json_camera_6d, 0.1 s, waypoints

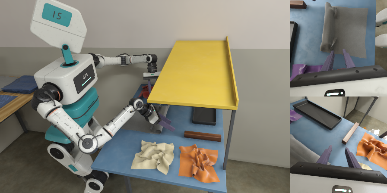R 145 165 1179, 74 49 47, 21 49 -85, 56. L 61 -5 1459, 6 99 15, -100 5 8, 36. Base. Camera 841, -9 -85 -52
{"right": {"position": [0.145, 0.165, 1.179], "rotation": [0.645, -0.718, -0.262, 0.206, 0.493, -0.845], "gripper": 0.056}, "left": {"position": [0.061, -0.005, 1.459], "rotation": [-0.071, 0.150, -0.986, -0.996, 0.050, 0.079], "gripper": 0.036}, "base": [0.000, 0.000, 0.000]}

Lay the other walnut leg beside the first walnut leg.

{"right": {"position": [0.157, 0.167, 1.176], "rotation": [0.632, -0.708, -0.315, 0.134, 0.501, -0.855], "gripper": 0.056}, "left": {"position": [0.057, -0.006, 1.460], "rotation": [-0.055, 0.153, -0.987, -0.997, 0.053, 0.064], "gripper": 0.032}, "base": [0.000, 0.000, 0.000]}
